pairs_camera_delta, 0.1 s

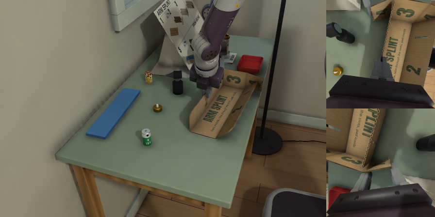R 188 -134 1157, 7 90 43, -100 7 1, 52. L 146 -54 1014, 13 52 85, 90 29 -32, 4. Base. Camera 620, -6 -81 -58

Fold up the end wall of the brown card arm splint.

R: position x=+5 y=-4 z=+8 rotation rx=+1.1 ry=+15.1 rz=+10.7 | L: position x=+1 y=+6 z=+6 rotation rx=+0.0 ry=-1.1 rz=-0.1 grip=-4 | base forward=+0 left=+0 turn_left=+0.0
